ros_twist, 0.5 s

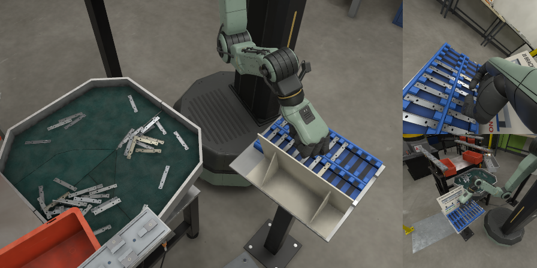R 110 530 128, 0 1 -100, -20 98 1, 6, tips 22 38 129, 24 74 131, 8 52 89, -14 49 80. Base. Camera 620 923 1010, -26 -52 -81, -89 45 -1

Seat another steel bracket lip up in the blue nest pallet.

twist: {linear: {x: 0.095, y: -0.213, z: -0.001}, angular: {x: -0.01, y: 0.00, z: -0.31}}
gripper: {position: 0.006}
thumb: {thumb_x: 0.000, thumb_y: 0.000, thumb_z: 0.000}
index: {index_x: 0.000, index_y: 0.000, index_z: 0.000}
middle: {middle_x: 0.000, middle_y: 0.000, middle_z: 0.000}
ring: {ring_x: 0.000, ring_y: 0.000, ring_z: 0.000}
cmd_vel: {linear: {x: 0.000, y: 0.000}, angular: {z: 0.000}}
